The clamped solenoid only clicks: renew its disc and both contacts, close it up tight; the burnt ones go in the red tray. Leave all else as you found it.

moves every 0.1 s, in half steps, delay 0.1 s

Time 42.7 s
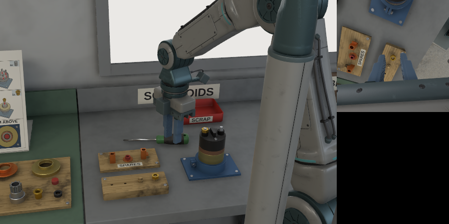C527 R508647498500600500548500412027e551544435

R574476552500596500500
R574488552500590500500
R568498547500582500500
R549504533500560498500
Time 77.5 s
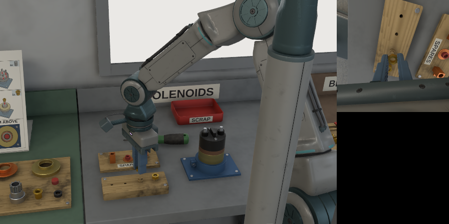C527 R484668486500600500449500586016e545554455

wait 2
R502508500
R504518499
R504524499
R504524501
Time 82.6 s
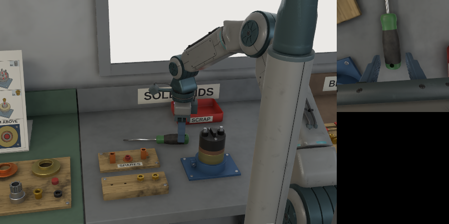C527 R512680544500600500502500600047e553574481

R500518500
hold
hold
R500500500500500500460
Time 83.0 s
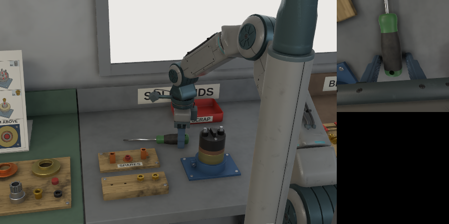C527 R512682544500600500502500600047e553575482

R500500500500500500460
R500500500500500500467
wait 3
R500488500
R500472500500500498500
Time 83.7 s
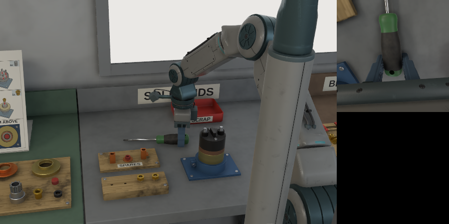C527 R512682544501600500502500600033e553575482

R508446501500496486500
R519428503501492467500
R542414508503486449500
R565408513503482435500
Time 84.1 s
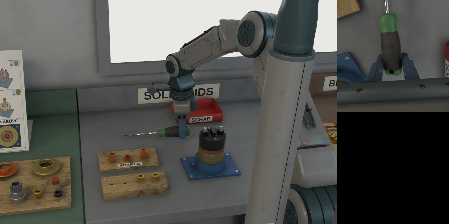C527 R515671544515599500498500600033e547572478

R587408517506482430500
R600414518508484432500
R608422520508484434500
R612428522511484436500
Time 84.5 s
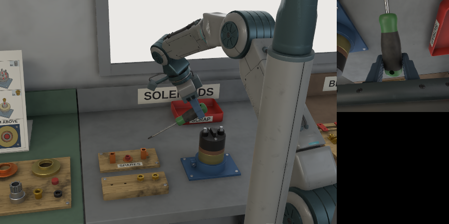C527 R532654547556582508486500599033e540570473

R615434524512484433500
R613438524516482431500
R602448523518482429500
R586458520520482430500
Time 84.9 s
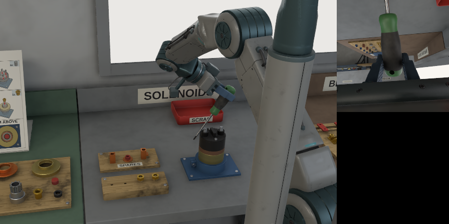C527 R554641552585548523474500597033e536569470

R559474514519484439500
R535490507517486449500
R517506504509490468500
R508516501504496485500
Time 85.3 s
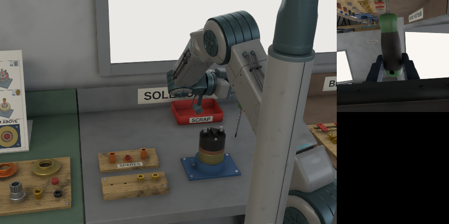C527 R565637555593507536464500593033e530573471

hold
hold
hold
R498510500500500502505
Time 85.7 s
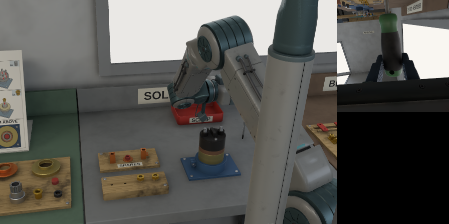C527 R565638555593506537463500593033e529575472

R496514499499500504500
R487518496494500517500
R476524491487500532500
R461530485479500550500
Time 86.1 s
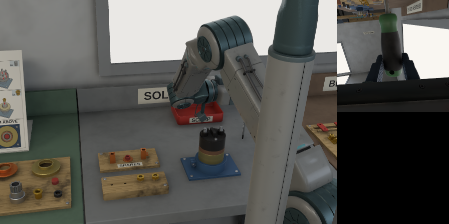C527 R563638554592511537463499593033e531572470

R451536483473500563505
R458536486468500573500
R476530491469500575505
R494522499471500577500
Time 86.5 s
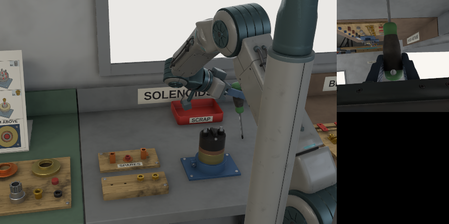C527 R555643551576558529464501593032e542563466

R505518503471500577500
R513514508471500579500
R522512509471498577500
R524510511473498575500
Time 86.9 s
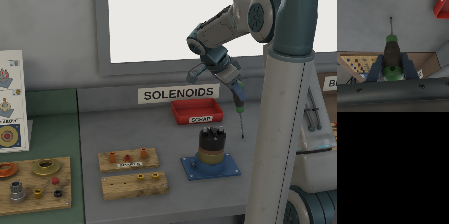C527 R556644551543589516464501593032e561558466

R522510511476500568500
R516510510481500551500
R509510507489500534500
R503510504495498519500
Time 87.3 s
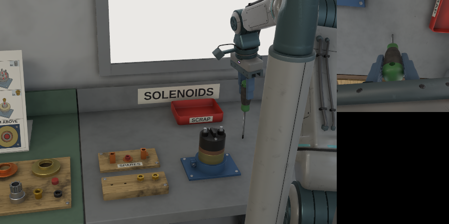C527 R561644553506600501464501593032e575560470

hold
hold
hold
R496510501500500502490
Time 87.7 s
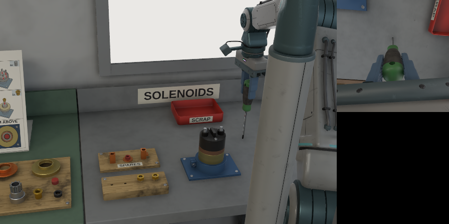C527 R561644553501600500463501593032e576561470

hold
hold
hold
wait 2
R496498503499502504500
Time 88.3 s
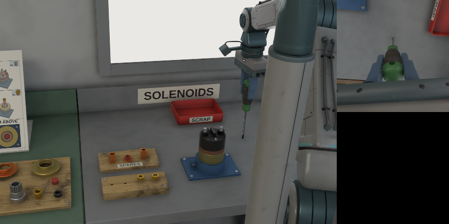C527 R561644553502600500463501593032e576561470

R496484501499508504500
R498462498500538502500
R497442494502568500500
R491434491500590500500
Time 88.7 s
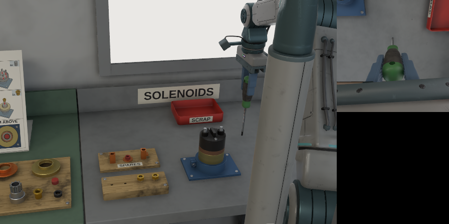C527 R561638553500600500486500599032e574559468

R488432488500600500500
R483434480500604500500
R478436475500604500500
R473442470500602500500
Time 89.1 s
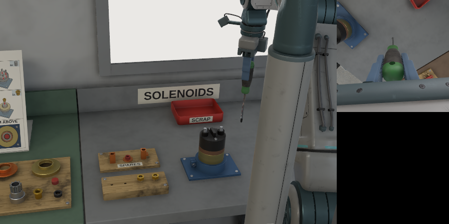C527 R557625549500600500553500585032e569555463

R473448468500602500500
R468452460500604500500
R466456459500604502500
R461462455500604502500
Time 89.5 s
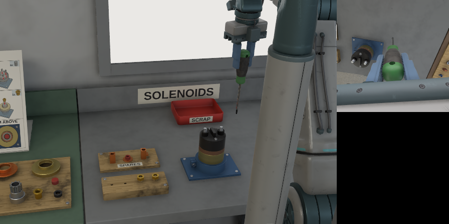C527 R551615542500600500596500529032e564550455

R461466453500604500500
R458472452498604500500
R456478450498602500500
R456484448500602502500
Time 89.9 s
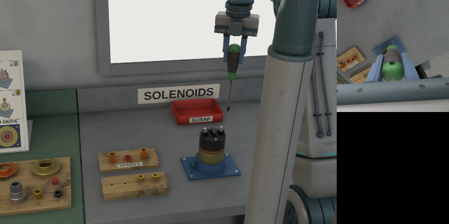C527 R542609531500600500587499451032e560546446

R456488446500604500500
R456494448500604500500
R457500452498598500500
R466504463500574502500
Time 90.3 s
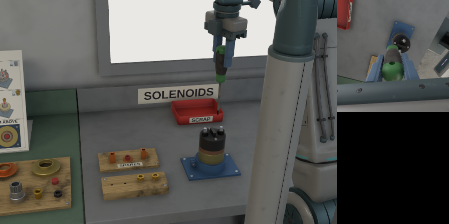C527 R533608521500600499537499407032e558543438

R478502475500548502500
R490504487500526500500
R495502495500514500500
R498500498500506500500
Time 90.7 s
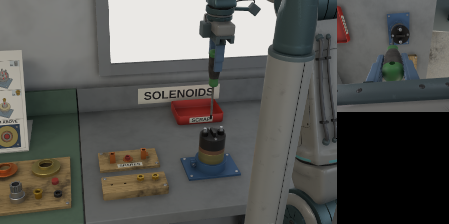C527 R531609518500600500520500402032e558542435

hold
hold
hold
hold
R502512500
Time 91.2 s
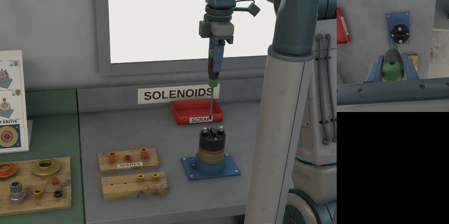C527 R531609518500600500520500402032e558542435

R500524500500498500500
R500532500
R500532502500496500500
R500528500
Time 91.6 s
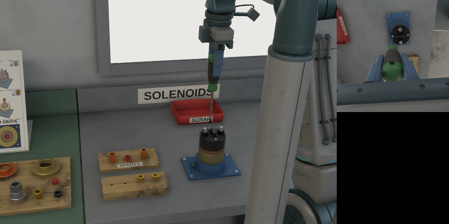C527 R531613518500600500521500402032e557543436

R500520500
hold
hold
hold
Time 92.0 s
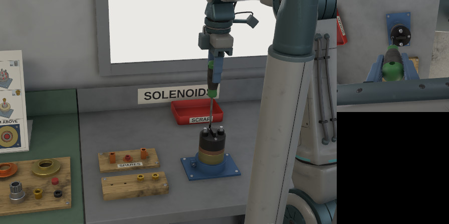C527 R531616518500600500522500402032e557543436

R500506502500476500500
R500504500500448500500
R500504500500418500500
R500504502500398500500
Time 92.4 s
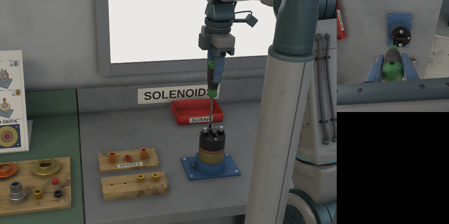C527 R531616518500600500543500410032e558543436

R500504502500386500500
R500504502500382500500
R500504500500382500500
R500504500500382500500
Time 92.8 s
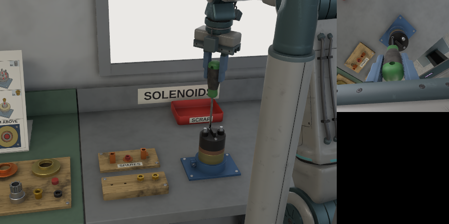C527 R531616518500600500594500465032e559543437

R500504502500382500500
R500504502500382500500
R500504502500382500500
R500504500500382500500
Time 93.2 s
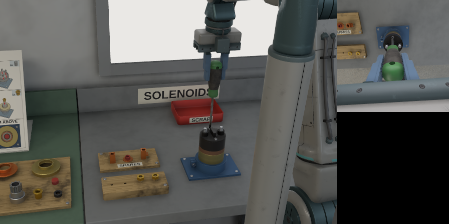C527 R531616519500600500585500552032e561543437

R500504500500382500500
R500504502500384500500
R500504502500384500500
R498504502500382500500
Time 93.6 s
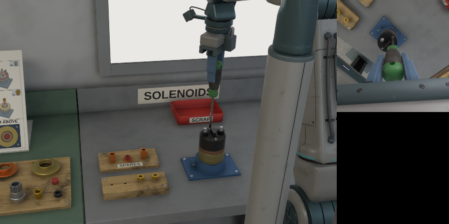C527 R531616519500600500532500595032e562543438

R498504500500382500500
R498504500500382500500
R500504500500382500500
R500504500500382500500
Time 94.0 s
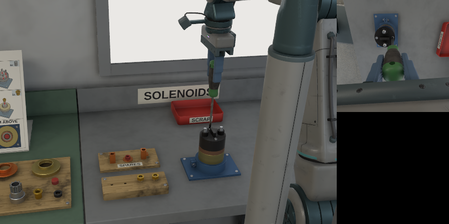C527 R531616519501600500454500589032e564543439

R500504500500382500500
R500504500500386500500
R500504500500404500500
R500504500500426500500
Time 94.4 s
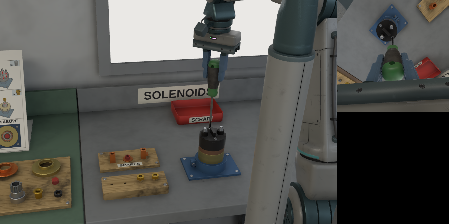C527 R531616519501600500403500524032e565543439

R500504500498456500500
hold
hold
hold
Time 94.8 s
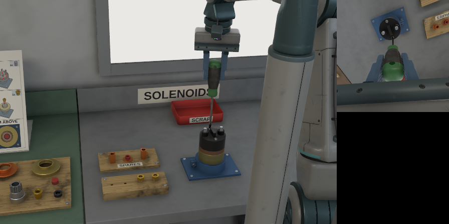C527 R531616519500600500400500505032e566543440

R500498498
R500490498500506500500
R500488498500536500500
R500492498500570500500
R500498500498598500500
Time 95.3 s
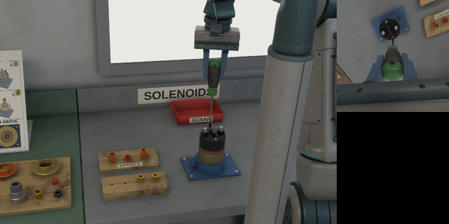C527 R531615518501600500404501528032e565543439

R500500502500612500500
R500500502500620500500
R500500500500620500500
R500498500500620500500
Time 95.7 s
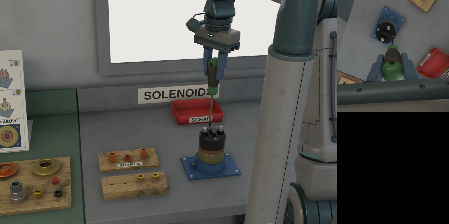C527 R531615519500600500444501583032e564543439

R500498502500620500500
R500500502500620500500
R500500502500620500500
R502500500500620500500
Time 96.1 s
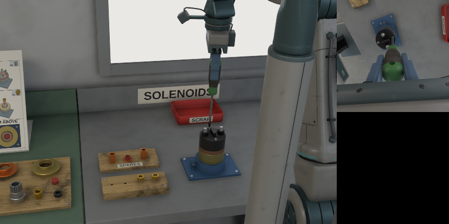C527 R531615519500600499523500597032e562543438

R502498500500620500500
R502500500500620500500
R500500500500620500500
R500500498500620500500
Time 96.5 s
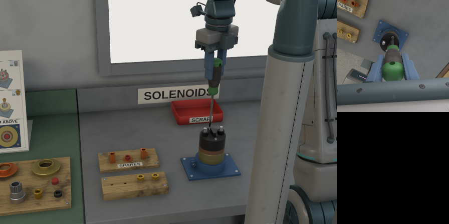C527 R531615519500600500587500549032e561543438

R502498500500620500500
R502498500500620500500
R502500500500620500500
R500500498500620500500
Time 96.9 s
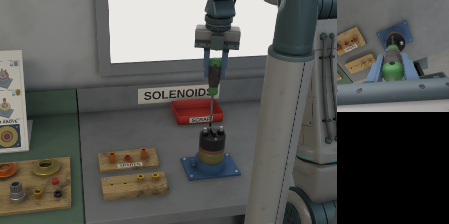C527 R531615519501600499591499459032e559543437

R500500498500620500500
R500500500500620500500
R502500500500620500500
R500498498502610500500
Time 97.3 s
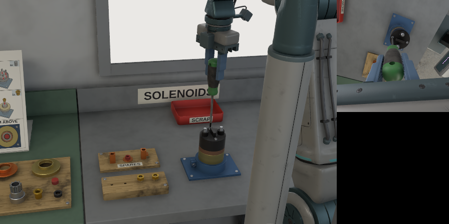C527 R531615519500600499532499405032e558543437

R500500498502594500500
R500502498500560500500
R500508500
R500510500
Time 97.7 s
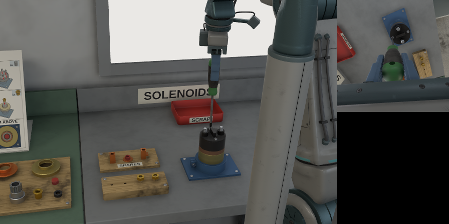C527 R531615518500600499487499401032e557543436

R500510500500494500500
R502506500500464500500
R502506502500428500500
R502506502500400498500
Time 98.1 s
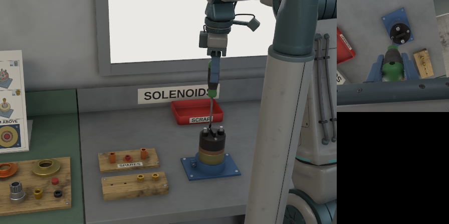C527 R531616518500600500502500400032e558543436

R500506502500386498500
R500506502500380498500
R500506502500378500500
R500506502500378500500
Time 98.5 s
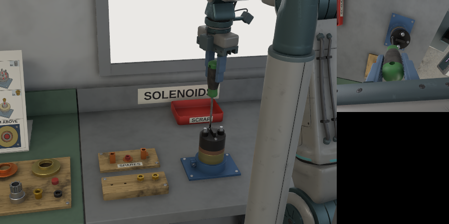C527 R531616519500600500571499429032e559543437

R500506502500378500500
R500506502500378500500
R498506502500378500500
R498506502500378500500
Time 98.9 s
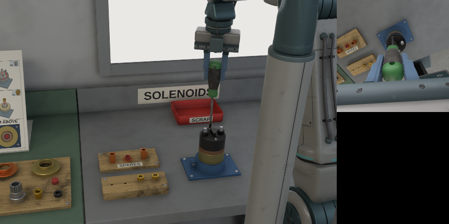C527 R531616519500600499600500504032e560543438

R498506502500376500500
R498506500500376500500
R498506500500378502500
R498506500500378502500
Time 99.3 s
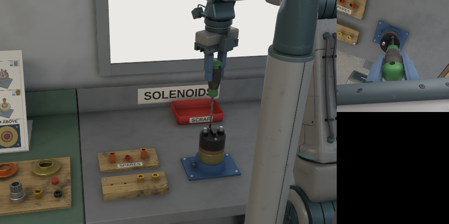C527 R531616519501600500556500583032e562543438

R498506500500378502500
R498506500500378500500
R498506500500378500500
R500506500500378500500
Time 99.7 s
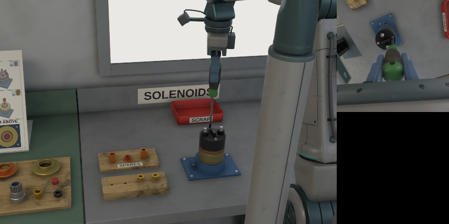C527 R531616519501600500477500597032e563543439

R500506498498378502500
R500506498498378502500
R500506498498378500500
R500506498498386500500
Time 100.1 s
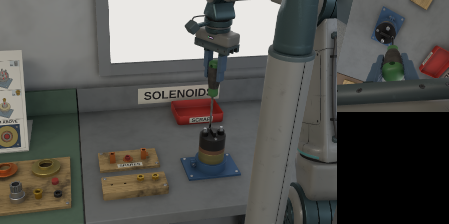C527 R531616519501600500418500557032e565543439

R500506498498402500500
R500506500498440500500
R500506500498474500500
hold
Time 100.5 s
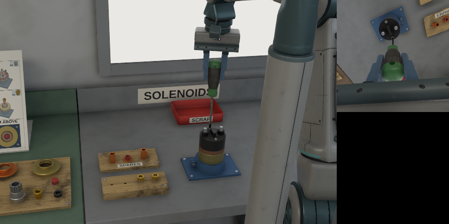C527 R531616518501600500400501506032e566543439

hold
R500498498
R500490498498504500500
R500488500498536500500
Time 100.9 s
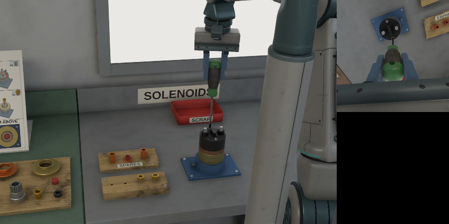C527 R530615518500600500400500507032e566543439

R500492500500570500500
R500500502500600500500
R498500500500612500500
R500498500500618500500
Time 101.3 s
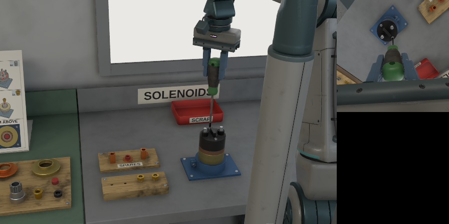C527 R530615519500600499428501569032e565543439

R500498502500620500500
R500498502500620500500
R500500500500620500500
R500500500500620500500
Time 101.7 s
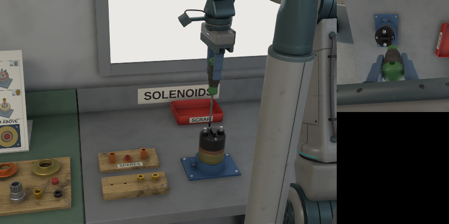C527 R531615519500600500492501600032e563543439

R500500500500620500500
R502500502500620500500
R502500500500620500500
R502500500500620500500
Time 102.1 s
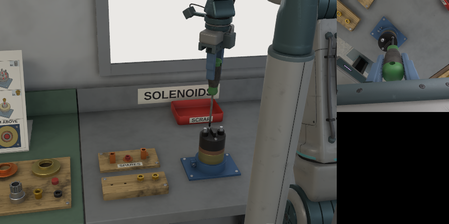C527 R531615519500600500575500566032e562543438

R502498500500620500500
R500498500500620500500
R500500500500620500500
R502500500500620500500
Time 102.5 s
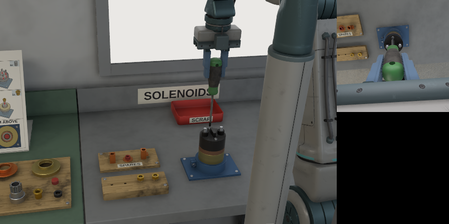C527 R531615519500600500599499489032e560543437

R502500500500620500500
R502498498500620500500
R500500498500620500500
R500500498500620502500
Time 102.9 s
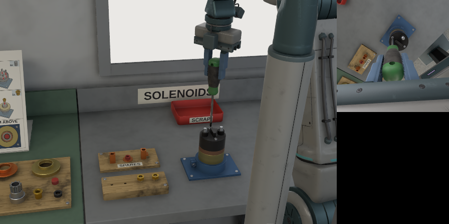C527 R531615519500600499559499419032e559543437

R500500500500620500500
R500498498500610500500
R500500498500594500500
R502504500502560500500
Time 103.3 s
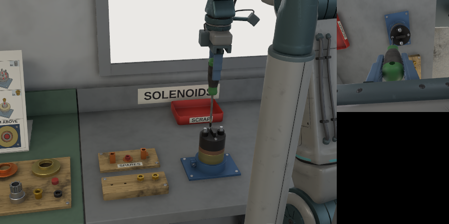C527 R531615518500600500492500400032e558543436

R502506500
R500510500500504500500
R500510500500494500500
R500508500500464500500
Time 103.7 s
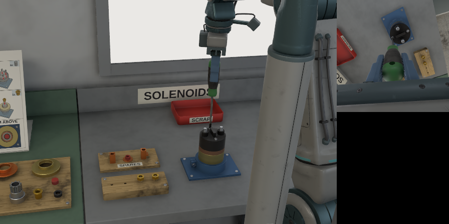C527 R531616518500600500488500401032e558543436

R502506502500428498500
R500506502500400498500
R500506502500386498500
R500506502500380500500
